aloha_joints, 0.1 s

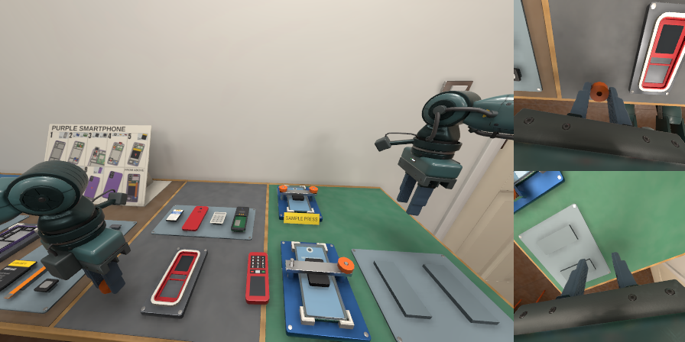R joints 134 49 -127 88 -63 91 132, 479 -320 967, -1 0 -100, 98 -21 0, 41. L joints 122 81 -109 135 103 -96 44, 302 302 878, 0 0 -100, -17 -99 0, 28. Torso joints 246. Base. Camera 121 7 1207, 90 7 -43, 8 -100 0
[2.133, 1.411, -1.898, 2.356, 1.794, -1.671, 0.776, 0.25, 2.344, 0.862, -2.208, 1.541, -1.100, 1.592, 2.306, 0.37, 0.246, 0.000, 0.000, 0.000]

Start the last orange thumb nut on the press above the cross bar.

[2.178, 1.389, -1.882, 2.341, 1.847, -1.703, 0.791, 0.01, 2.343, 0.864, -2.209, 1.543, -1.101, 1.590, 2.306, 0.37, 0.247, 0.000, 0.000, 0.000]
